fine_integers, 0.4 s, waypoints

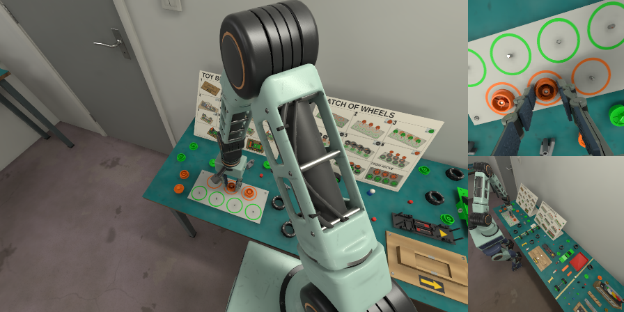R 328 299 36, -1 0 -100, -1 100 0, 40. Base. Camera -13 160 767, 53 20 -82, 35 -94 0
32758,29912,3568,99,-31366,40,3965,0,0,0

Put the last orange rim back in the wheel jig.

32767,29925,4155,97,-31367,66,4579,0,-12,0
